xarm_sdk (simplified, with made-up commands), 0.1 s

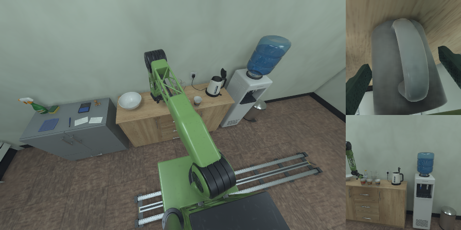R 974 22 845, 41 -57 -71, 82 58 0, 104. Base. Camera 12 179 1838, 58 -13 -81, -22 -98 0
arm.set_servo_cartesian([974.3, 22.3, 844.5, -180.0, 44.8, 125.4])
arm.set_gripper_position(850)
base.move(0.0, 0.0, 0.0)

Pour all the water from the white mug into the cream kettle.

arm.set_servo_cartesian([974.0, 22.4, 844.7, -180.0, 44.8, 125.4])
